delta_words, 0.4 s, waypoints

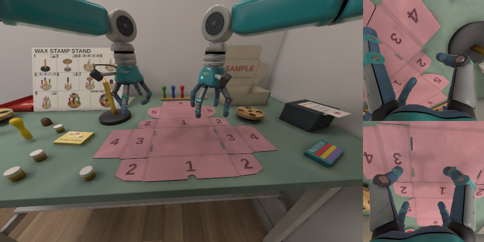R 87 163 364, -1 100 -1, -77 0 63, 103, tips 0 -59 123, 57 0 124, 0 57 124, -57 0 124. L -162 162 393, 0 100 -2, -100 0 -7, 56, tips 0 41 121, 96 0 108, 0 -29 112, -96 0 109. Base. Head -3 30. Camera 1103, 0 50 87, 100 0 0

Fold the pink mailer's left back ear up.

R left 16 down 13 away 15 tipaway 1 cw 2 open 3t500499500i502500500m500502500r498500500 L down 1 away 4 cw 1 close 24t500484490i499500501m500508499r500500500 B500500500
